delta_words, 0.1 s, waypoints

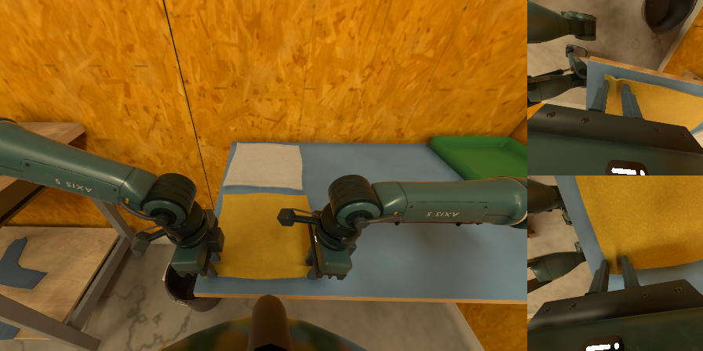R 103 430 205, -13 99 1, 3 0 100, 22. L -108 430 210, 14 99 0, 2 -1 100, 24. Base. Camera 1246, 0 65 76, 100 0 0

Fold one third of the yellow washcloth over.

R right 1 down 2 away 4 tipaway 0 close 8 L down 3 away 4 tipaway 0 close 9 B501500500
